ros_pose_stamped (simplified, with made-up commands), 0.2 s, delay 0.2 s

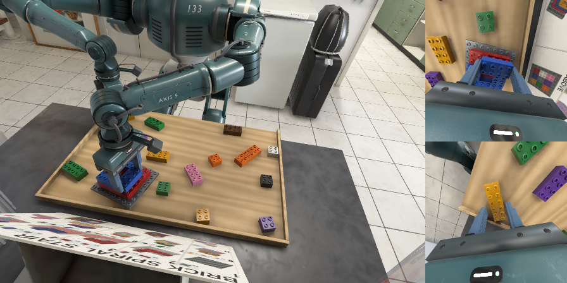R 315 -146 59, -1 0 -100, 68 74 0, 41. L 569 38 70, 0 1 -100, 99 -17 0, 63. Base. Camera 872 296 549, -71 -13 -69, -25 96 8
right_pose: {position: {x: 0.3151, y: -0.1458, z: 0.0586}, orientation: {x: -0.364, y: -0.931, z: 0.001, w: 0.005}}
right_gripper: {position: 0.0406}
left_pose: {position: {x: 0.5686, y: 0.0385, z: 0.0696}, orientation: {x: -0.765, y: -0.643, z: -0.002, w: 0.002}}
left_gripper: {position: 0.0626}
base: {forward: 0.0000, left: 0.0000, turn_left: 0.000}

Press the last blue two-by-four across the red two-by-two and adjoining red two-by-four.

left_pose: {position: {x: 0.5686, y: 0.0375, z: 0.0584}, orientation: {x: -0.765, y: -0.643, z: -0.003, w: 0.002}}
left_gripper: {position: 0.0496}
